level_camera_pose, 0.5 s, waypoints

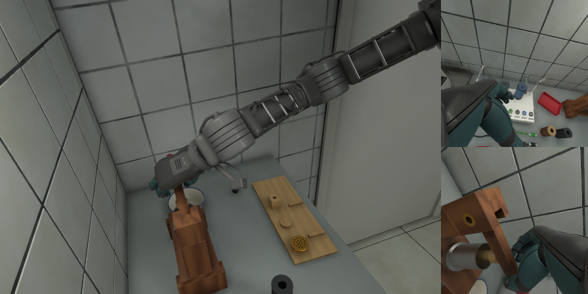R -145 420 484, -20 80 57, -95 0 -32, 34, tips 16 22 125, 24 72 126, 7 71 126, -10 40 65. L 192 266 12, -10 74 67, 75 -38 54, 96, tips 15 12 123, 21 -106 124, 4 -106 125, -13 -107 122. Base. Camera 648, -6 55 83, 99 10 0
R464605371480580557405500468034t500500500i500500500m500500500r500500500 L548567253490574567575462554096t500500500i500500500m500500500r500500500 B500500500

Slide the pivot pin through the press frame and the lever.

R465595368480578559405500468035
